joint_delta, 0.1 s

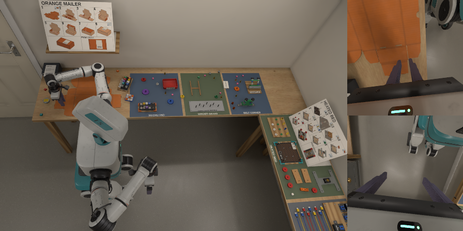R joints -11 136 45 121 -39 86 -128, 303 -217 1064, 0 0 -100, 0 100 0, 128. L joints 96 97 77 108 -91 -97 -25, -284 440 877, 1 1 -100, 0 -100 -1, 27. Torso joints 277. Base. Camera 275 -582 2394, 13 50 -86, 99 -10 10

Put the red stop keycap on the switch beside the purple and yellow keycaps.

R499500500499500500500500 L500499500501500500500500 B444500501
